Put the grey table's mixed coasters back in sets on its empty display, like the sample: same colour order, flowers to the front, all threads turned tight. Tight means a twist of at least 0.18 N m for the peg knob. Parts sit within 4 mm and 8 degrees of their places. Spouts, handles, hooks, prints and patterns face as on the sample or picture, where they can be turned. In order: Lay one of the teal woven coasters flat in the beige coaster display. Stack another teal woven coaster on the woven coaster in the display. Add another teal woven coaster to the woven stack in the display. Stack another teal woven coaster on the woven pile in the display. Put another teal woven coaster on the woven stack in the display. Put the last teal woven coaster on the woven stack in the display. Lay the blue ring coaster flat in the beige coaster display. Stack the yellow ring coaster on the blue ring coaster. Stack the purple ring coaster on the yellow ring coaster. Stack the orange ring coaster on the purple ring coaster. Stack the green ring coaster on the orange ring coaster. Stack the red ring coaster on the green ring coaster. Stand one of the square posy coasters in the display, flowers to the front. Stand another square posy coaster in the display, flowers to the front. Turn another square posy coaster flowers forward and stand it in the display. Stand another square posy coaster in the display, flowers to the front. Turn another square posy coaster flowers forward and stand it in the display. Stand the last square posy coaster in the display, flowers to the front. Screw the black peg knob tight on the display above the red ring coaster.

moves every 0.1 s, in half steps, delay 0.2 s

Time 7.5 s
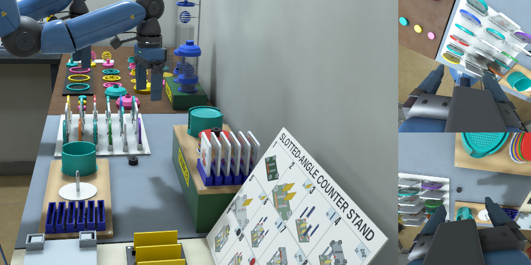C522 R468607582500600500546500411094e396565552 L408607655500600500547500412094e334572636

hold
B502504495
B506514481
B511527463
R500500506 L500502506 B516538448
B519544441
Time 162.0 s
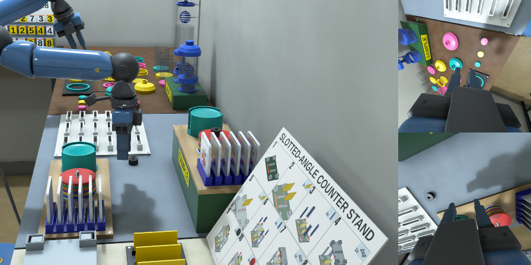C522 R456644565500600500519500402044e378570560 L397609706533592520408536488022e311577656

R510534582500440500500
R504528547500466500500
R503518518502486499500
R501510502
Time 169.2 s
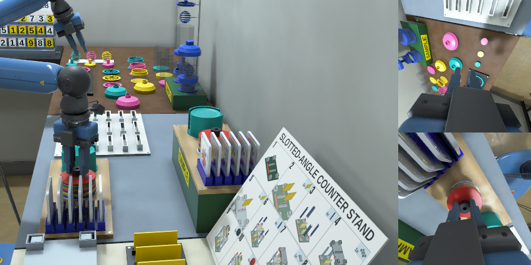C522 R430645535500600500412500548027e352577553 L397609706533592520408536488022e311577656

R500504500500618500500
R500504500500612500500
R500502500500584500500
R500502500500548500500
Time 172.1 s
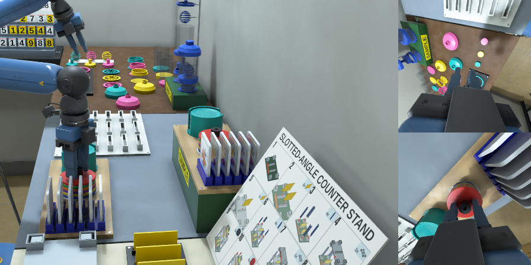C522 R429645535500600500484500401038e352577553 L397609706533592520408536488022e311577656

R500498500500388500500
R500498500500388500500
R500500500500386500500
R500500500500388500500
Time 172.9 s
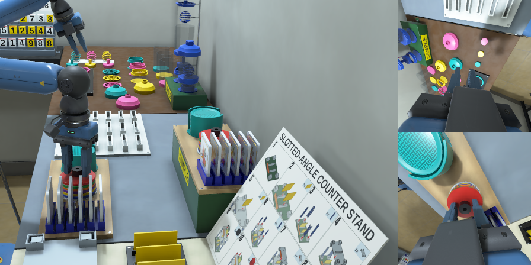C522 R429645535500600500600500498038e352577553 L397609706533592520408536488022e311577656

R500498500500454500463
R500500500500478500500
hold
hold
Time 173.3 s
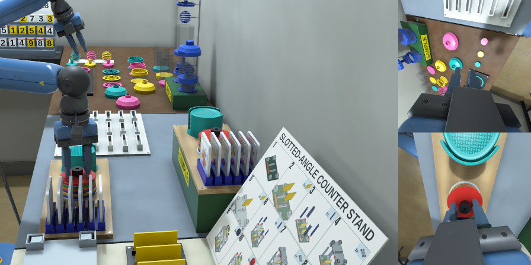C522 R429645535500600500588500547038e352577553 L397609706533592520408536488022e311577656

hold
hold
hold
hold
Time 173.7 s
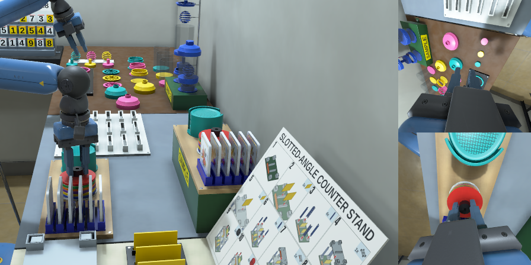C522 R429645535500600500588500548027e352577553 L397609706533592520408536488022e311577656

R500500500500550500500
R500500500500600500500
R500500500500616500500
R500500500500618500500
R500500500500618500500
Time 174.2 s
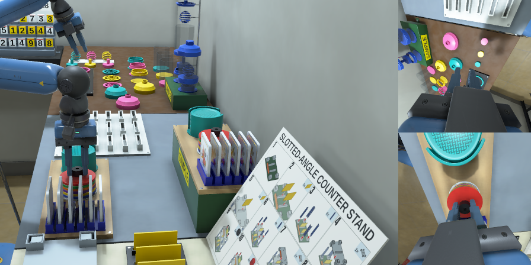C522 R429645535500600500600500502027e352577553 L397609706533592520408536488022e311577656

R500500500500616500500
R500500500500618500500
R500500500501618502500
R500500500501618502500
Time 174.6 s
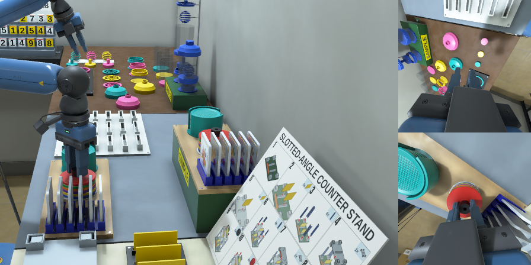C522 R429645535500600500564500423027e352577553 L397609706533592520408536488022e311577656

R500500500500618500500
R500500500500618500500
R500500500500618500500
R500500500500618500500
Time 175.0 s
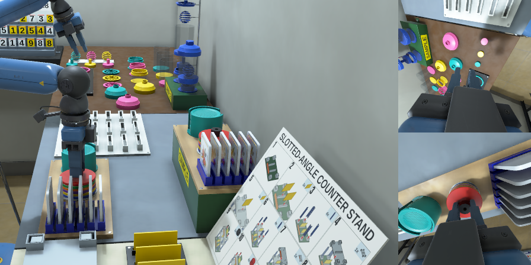C522 R429645535500600500481500402027e352577553 L397609706533592520408536488022e311577656

R500500500502618499500
R500500500502618499500
R500500500500618500500
R500500500500618500500
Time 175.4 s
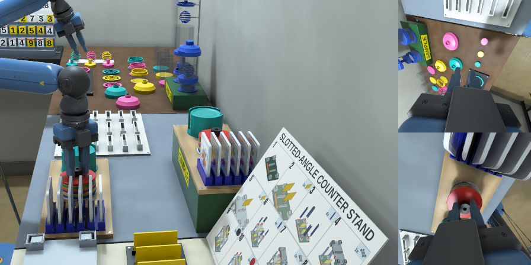C522 R429645535500600500411500454027e352577553 L397609706533592520408536488022e311577656

R500500500500618500500
R500500500500618500500
R500500500500618500500
R500500500500618500500
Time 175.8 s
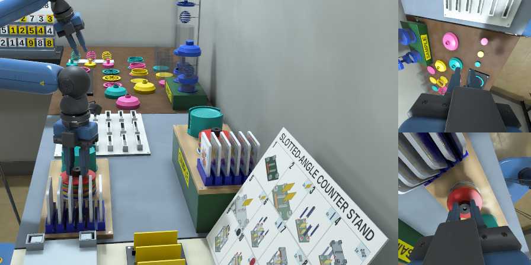C522 R429645535500600500409500540027e352577553 L397609706533592520408536488022e311577656

R500500500500612500500
R500500500500584500500
R500500500500552500511
R500500500500524500500
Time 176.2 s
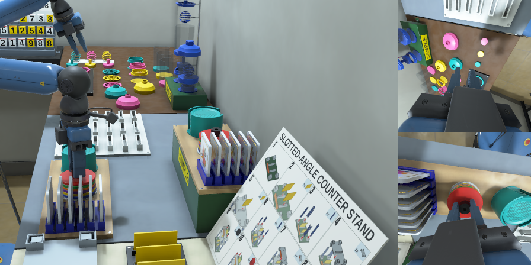C522 R429645535500600500469500595027e352577553 L397609706533592520408536488022e311577656

R500500500500508500500
hold
hold
hold
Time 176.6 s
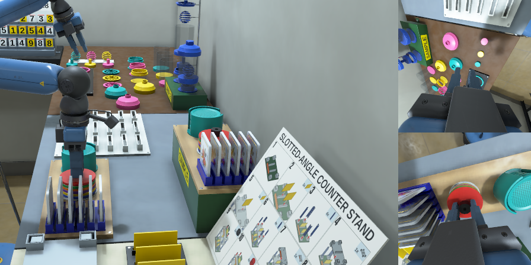C522 R429645535500600500486500599038e352577553 L397609706533592520408536488022e311577656

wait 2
R500498500500452500500
R500498500500404500500
R500500500500390500500
R500500500500388500500
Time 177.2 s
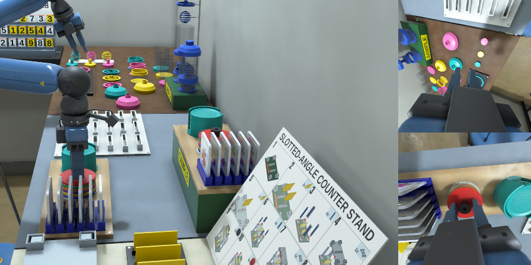C522 R429645535500600500452500588038e352577553 L397609706533592520408536488022e311577656

R500500500500388500500
R498500501500388500500
R498500501500388500500
R500498500502386499500
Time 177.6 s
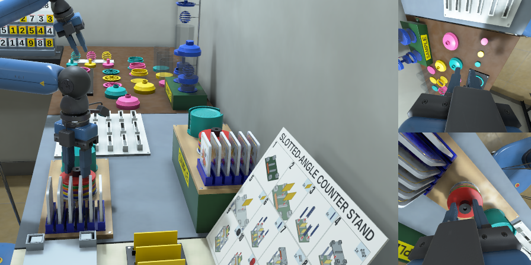C522 R429645535500600500403500522038e352577553 L397609706533592520408536488022e311577656

R500498500502388499500
R500500500500388500500
R500500500500388500500
R500500500500388500500
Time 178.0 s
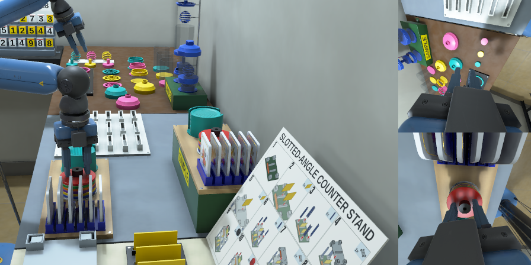C522 R429645535500600500419500441038e352577553 L397609706533592520408536488022e311577656

R500500500500388500500
R500500500500388500500
R500498500500388500500
R500500500499388498500
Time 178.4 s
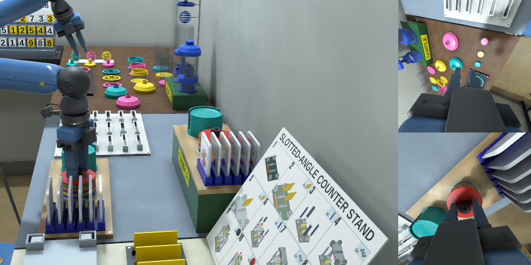C522 R429645535500600500491500400038e352577553 L397609706533592520408536488022e311577656

R500500500499388498500
R500500500500388500500
R500498500500386500500
R500498500500386500500
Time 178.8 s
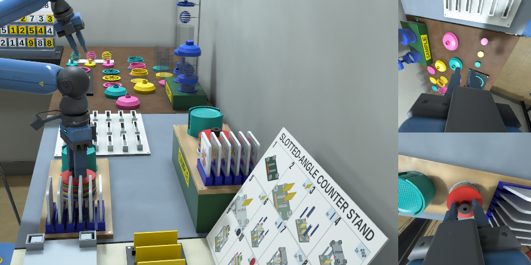C522 R429645535500600500569500428038e352577553 L397609706533592520408536488022e311577656

R498500501500388500500
R500500500500388500500
R500500500500388500500
R500500500499394498500
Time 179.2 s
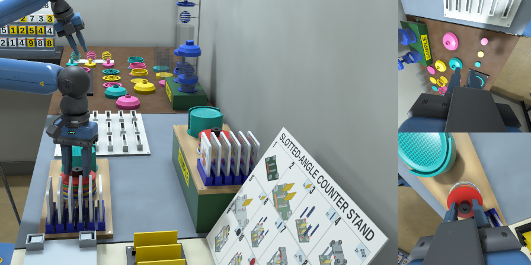C522 R429645535500600500600500505038e352577553 L397609706533592520408536488022e311577656

R500500500499422498500
R500498500500454500463
R500498500500478500500
hold
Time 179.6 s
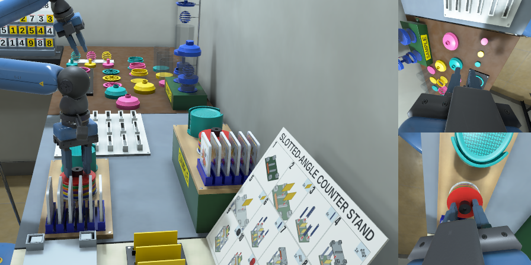C522 R429645535500600500580500560038e352577553 L397609706533592520408536488022e311577656

hold
R500500500
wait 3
R500500500500550500500
R500500500500600500500
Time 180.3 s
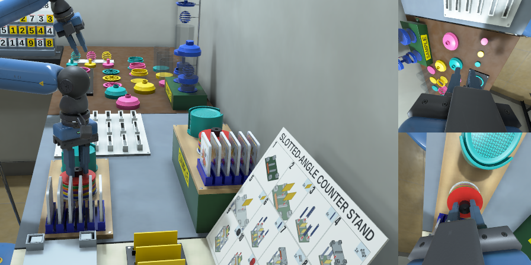C522 R429645535500600500578500563027e352577553 L397609706533592520408536488022e311577656

R500500500500616500500
R500500500500618500500
R500500500500618500500
R500500500500618500500
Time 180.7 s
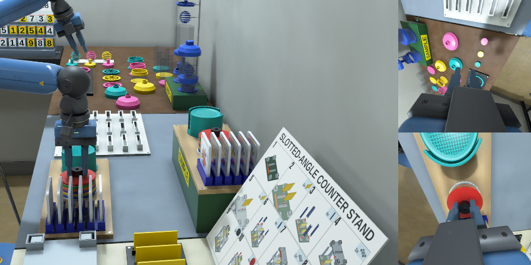C522 R429645535500600500600500497027e352577553 L397609706533592520408536488022e311577656

R500500500500618500500
R498500501500618500500
R498500501500618500500
R498500501500618500500
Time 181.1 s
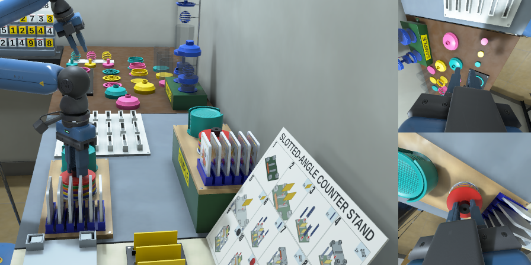C522 R430645535500600500560500420027e352577553 L397609706533592520408536488022e311577656

R498500501500618500500
R498500501500618500500
R498500501500618500500
R498500501502618499500
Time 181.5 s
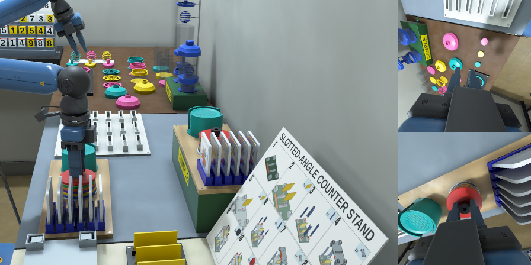C522 R430645535500600500475500403027e352577553 L397609706533592520408536488022e311577656

R498500501502618499500
R498500501500618500500
R499500502500618500500
R499500502500618500500
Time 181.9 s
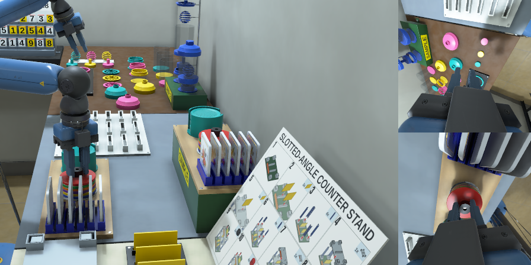C522 R430645535500600500409500458027e352577553 L397609706533592520408536488022e311577656

R499500502500618500500
R501500502500618500500
R501500502500618500500
R501500502500612500500
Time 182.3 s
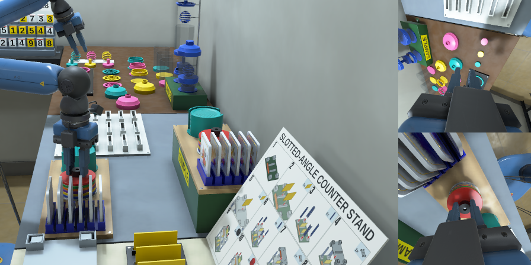C522 R429645535500600500411500545027e352577553 L397609706533592520408536488022e311577656

R500500500500584500500
R500500500500552500511
R501500502500526500500
hold
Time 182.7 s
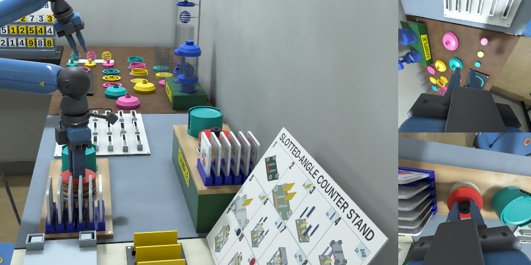C522 R429645535500600500462500592027e352577553 L397609706533592520408536488022e311577656

hold
R500500500
hold
hold
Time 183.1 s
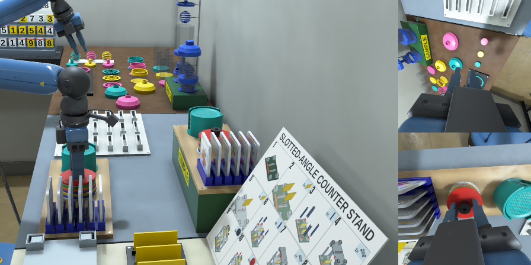C522 R429646535500600500469500595038e352577553 L397609706533592520408536488022e311577656

hold
R500500500500450500500
R500500500500400500500
R500498500500384500500
R500498500500382500500
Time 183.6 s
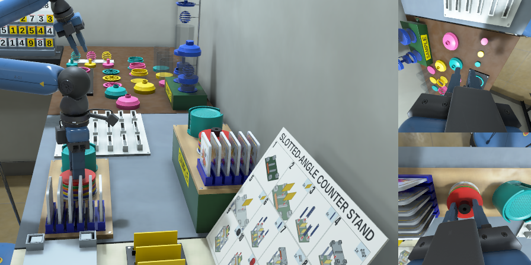C522 R429646535500600500445500584038e352577553 L397609706533592520408536488022e311577656

R500500500500382500500
R500500500500382500500
R500500500502384499500
R500500500502382499500
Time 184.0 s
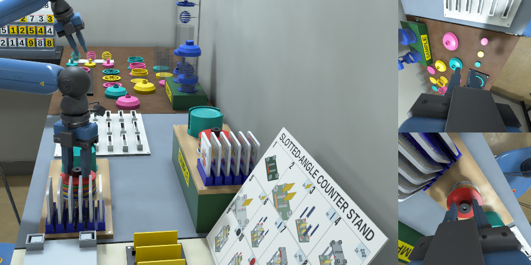C522 R429646535500600500400500510038e352577553 L397609706533592520408536488022e311577656

R500500500500382500500
R500498500500382500500
R500498500500382500500
R500500500500382500500
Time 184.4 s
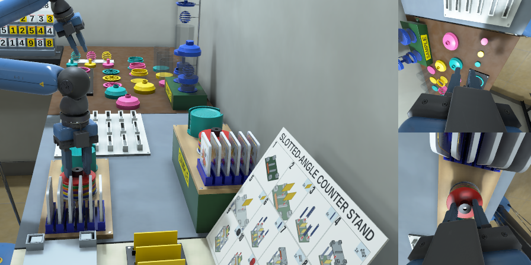C522 R429646535500600500430500429038e352577553 L397609706533592520408536488022e311577656

R500500500500382500500
R500500500499382498500
R500500500499384498500
R498500501500384500500
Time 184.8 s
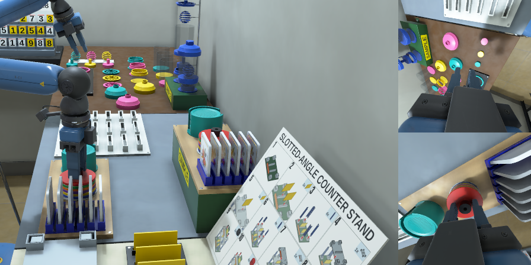C522 R430646535500600500512500401038e352577553 L397609706533592520408536488022e311577656

R500498500500382500500
R499498498500382500500
R499500498500382500500
R500500500500386500500
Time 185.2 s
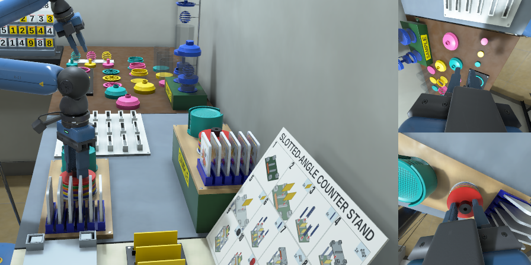C522 R429646535500600500585500447038e352577553 L397609706533592520408536488022e311577656

R500500500500406500500
R500500500499430498463
R500500500499460498500
hold
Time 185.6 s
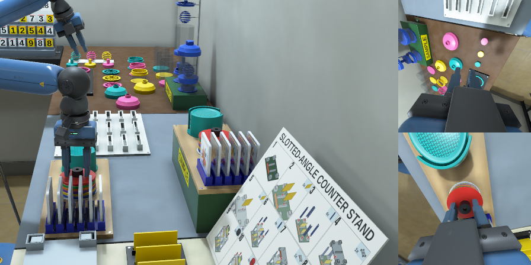C522 R429646535500600500598500521038e352577553 L397609706533592520408536488022e311577656

hold
hold
hold
hold
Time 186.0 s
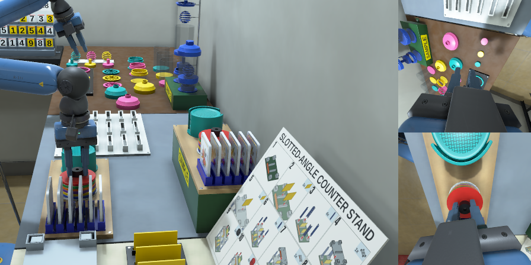C522 R429646535500600500595499532027e352577553 L397609706533592520408536488022e311577656

hold
R500498500500548500500
R500498500501596502500
R500498500501612502500
R500498500501614502500
R500498500501614502500
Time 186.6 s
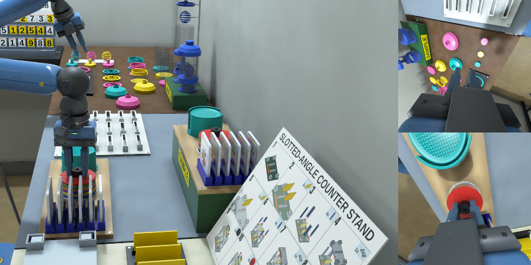C522 R429646535500600500599500486027e352577553 L397609706533592520408536488022e311577656

R500498500501616502500
R498498501501614502500
R498498501501614502500
R498498501501614502500
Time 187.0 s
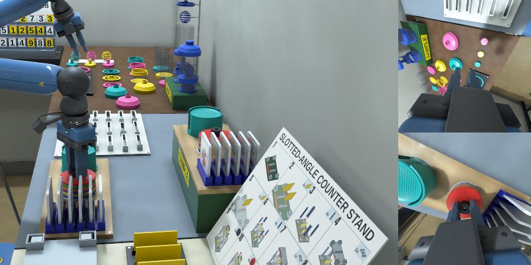C522 R430646535500600500553499415027e352577553 L397609706533592520408536488022e311577656

R498500501502614499500
R498500501502614499500
R498500501502616499500
R498500501502614499500
